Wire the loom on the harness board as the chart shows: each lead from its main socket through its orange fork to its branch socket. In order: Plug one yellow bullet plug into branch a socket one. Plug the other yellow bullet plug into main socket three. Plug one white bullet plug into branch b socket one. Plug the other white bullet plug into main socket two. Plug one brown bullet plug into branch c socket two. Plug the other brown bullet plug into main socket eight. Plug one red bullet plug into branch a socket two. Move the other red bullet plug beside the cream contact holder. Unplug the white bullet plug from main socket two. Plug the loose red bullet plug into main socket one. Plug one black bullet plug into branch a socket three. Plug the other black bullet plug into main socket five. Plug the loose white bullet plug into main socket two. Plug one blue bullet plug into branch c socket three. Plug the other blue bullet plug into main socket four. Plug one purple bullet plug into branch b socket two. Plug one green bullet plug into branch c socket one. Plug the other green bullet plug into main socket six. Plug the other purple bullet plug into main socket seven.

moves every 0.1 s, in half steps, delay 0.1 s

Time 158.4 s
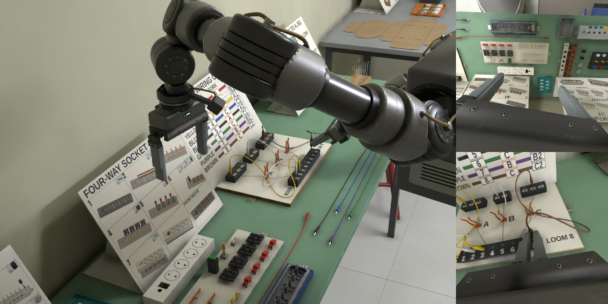C529 R555734673431564533543500590008e658657670 L469646494500600500439500421110e504573444

R503500497
R502506499
R500508500
R500510500
R500512500
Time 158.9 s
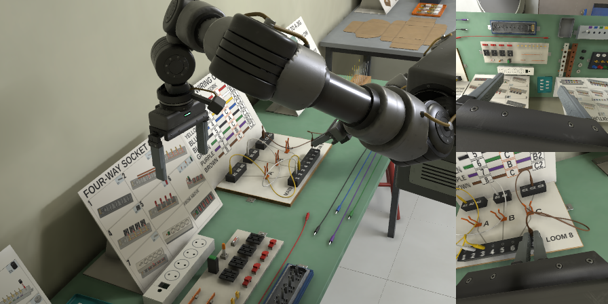C529 R556735673431564533543500590008e658658670 L469646494500600500439500421110e504573444

R500512500
hold
hold
hold
hold
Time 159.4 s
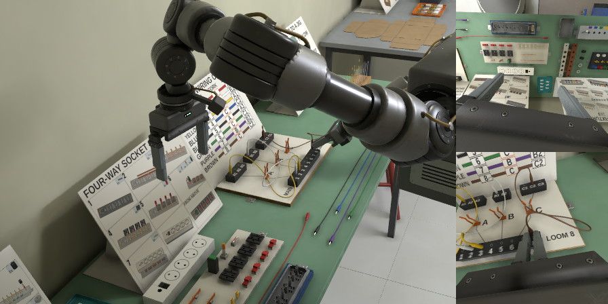C529 R556736673431564533543500590008e657659669 L469646494500600500439500421110e504573444

hold
R502512499
R502518499499502498500
R504524501
R502522501497500497500
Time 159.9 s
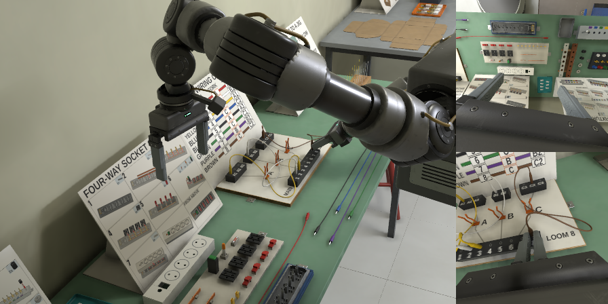C529 R556737673431564534544500590008e657660669 L469646494500600500439500421110e504573444

R502526501
R502526501
R504528501
hold
hold
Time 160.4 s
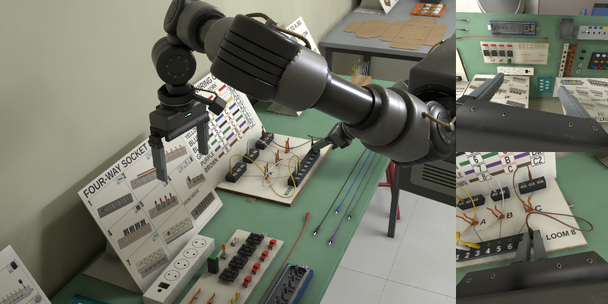C529 R556739673430563533544501590008e657661669 L469646494500600500439500421110e504573444

hold
R500508500
R500502500499500496510
R498500501499500498507
hold
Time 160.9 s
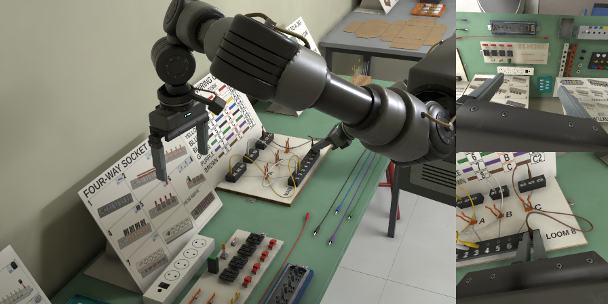C529 R556739673431564533544501590008e657661669 L469646494500600500439500421110e504573444

hold
R501498498
R503494497
R510490497
R515478494
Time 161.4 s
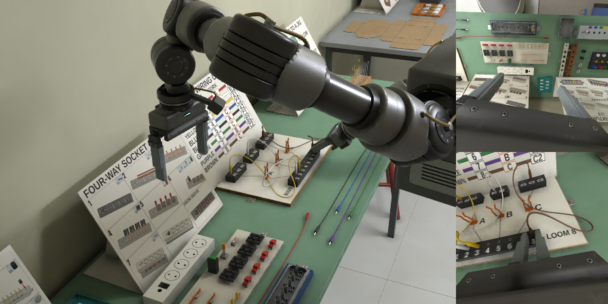C529 R556739673431564533544501590015e658660669 L469646494500600500439500421110e504573444

R518466491
R521454486
R522446481498504499500
R519444472493508498500
R510444464491512496500e495464512
